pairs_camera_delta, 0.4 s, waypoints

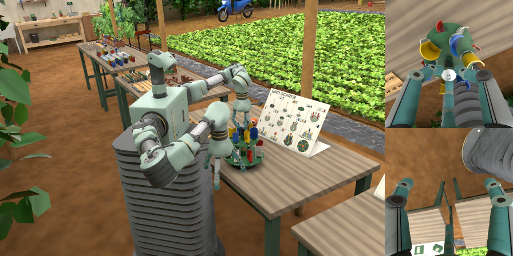R 109 167 1200, 10 90 42, 29 -43 86, 142, tips 0 -82 147, 71 41 147, -71 41 147. L 259 -13 1679, 9 90 42, 48 33 -81, 23, tips 0 20 146, 17 -9 146, -17 -9 146. Base. Camera 942, -9 -90 -42

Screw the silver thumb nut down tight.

R: position x=+0 y=+0 z=+0 | L: position x=-1 y=-1 z=+1 rotation rx=+5.1 ry=+53.1 rz=+24.7 grip=-15 thumb thumb_x=+0 thumb_y=-15 thumb_z=-7 index index_x=-19 index_y=+11 index_z=-11 middle middle_x=+21 middle_y=+6 middle_z=-11 | base forward=+0 left=+0 turn_left=+0.0
